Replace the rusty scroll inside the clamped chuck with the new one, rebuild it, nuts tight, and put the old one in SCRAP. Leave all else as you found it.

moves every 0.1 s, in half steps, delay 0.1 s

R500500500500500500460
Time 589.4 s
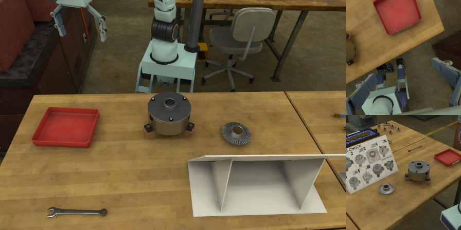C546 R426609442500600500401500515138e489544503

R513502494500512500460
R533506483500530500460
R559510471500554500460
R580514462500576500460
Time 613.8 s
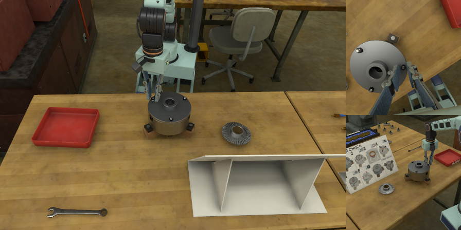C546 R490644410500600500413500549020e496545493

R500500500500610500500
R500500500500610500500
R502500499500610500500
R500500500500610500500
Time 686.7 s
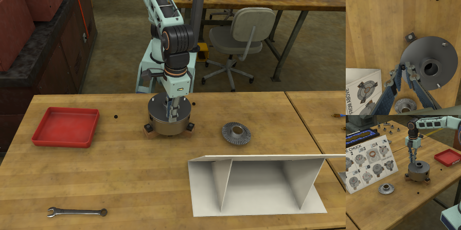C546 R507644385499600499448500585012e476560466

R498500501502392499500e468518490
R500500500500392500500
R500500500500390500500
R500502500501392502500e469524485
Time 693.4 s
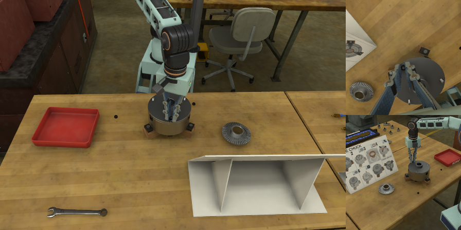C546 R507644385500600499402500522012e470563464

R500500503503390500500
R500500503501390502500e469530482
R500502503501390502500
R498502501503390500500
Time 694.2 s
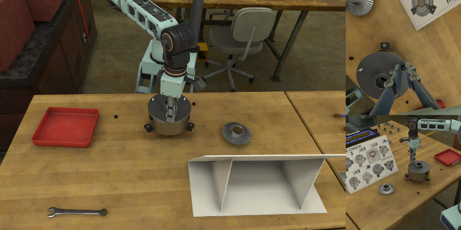C546 R508644385500600500485500401012e458575458

R498502501500392500500e480534483
R498502501501390502500
R498502501501390502500e485536482
R500502500502392499500
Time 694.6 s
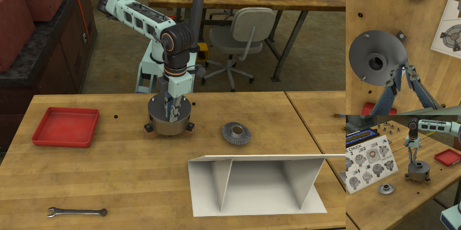C546 R507644385500600499570500429012e452584453

R500502500502400499500
R500500500500436500500
R500498500
R500498500500496500500
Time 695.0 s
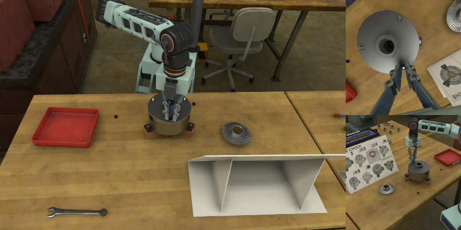C546 R507644385500600500598500480012e451588452

R500498500
hold
hold
R498480501500502500500e504498499
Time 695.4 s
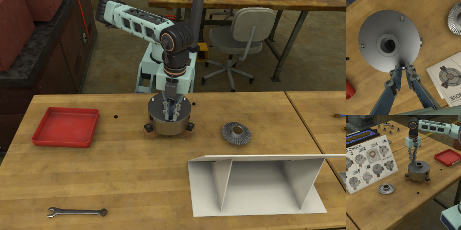C546 R507643385500600500598500480012e451588452

R492464499500508500500
R463466490500524500500
R429478481500544500500
R400498474500560500500e474498522
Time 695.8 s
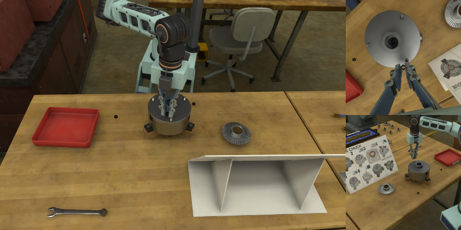C546 R502637384500600500595500468012e452586453

R386518470500572500500e468506521
R389548470500578500500e466514518
R404572476500578503500e466522513
R429598481500578503500e468528509
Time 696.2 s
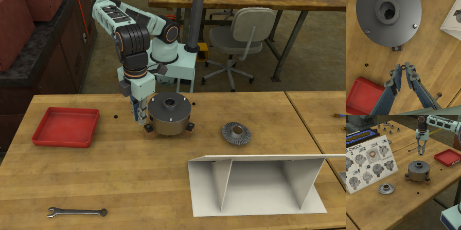C546 R478644378501600500564500423012e445587457

R452610486498574501500e473530505
R475606492498558501500e477530501
R490592498498538501500e482530497
R497564500498520501500
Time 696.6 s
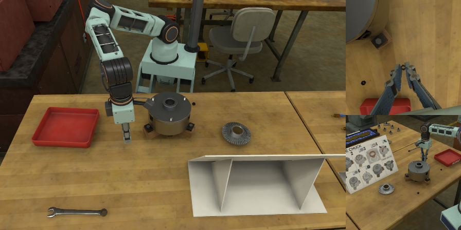C546 R469666376500600500520500402012e439594458

R498536501
R500514500
hold
hold
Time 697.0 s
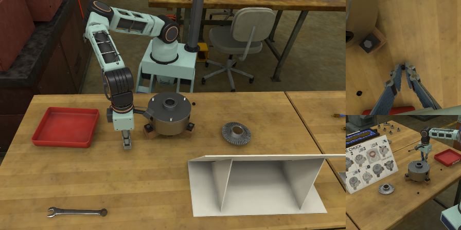C546 R469672376500600499515499401012e438597458

R500504500502500499512
R500502500
R500498500
hold
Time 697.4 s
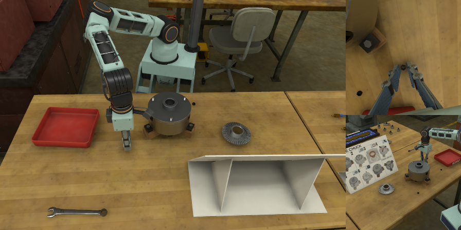C546 R469672376500600500514500401024e438597458

hold
hold
hold
R502476499500502500500
R503450500500508500540
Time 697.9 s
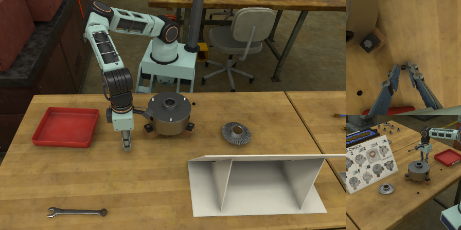C546 R469672376500600500515500401024e438597458

R507418505498522501540
R512398508500534500540e523452515
R523388518500540500539e527448517
R536396527500542500500e530444520
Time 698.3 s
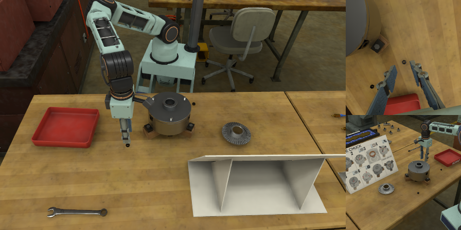C546 R471656376500600499499499400046e442588460

R556410542500544500500e530440527
R573430553502544499500e530442532
R586460561502544499500e528446534
R592484566502542499500e527452535
